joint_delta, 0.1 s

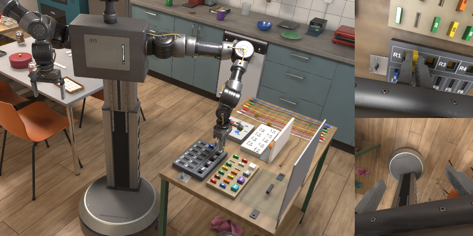R joints 138 26 -125 137 -52 22 -166, 377 -200 355, 0 0 -100, 0 -100 0, 110. L joints 69 95 -109 113 -51 -17 -17, 249 593 68, 4 7 -100, 86 -50 0, 8. Torso joints 895. Base. Camera 1693 430 1169, -83 -4 -55, -9 99 6

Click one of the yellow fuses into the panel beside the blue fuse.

L463489476625527359591492 B500500500
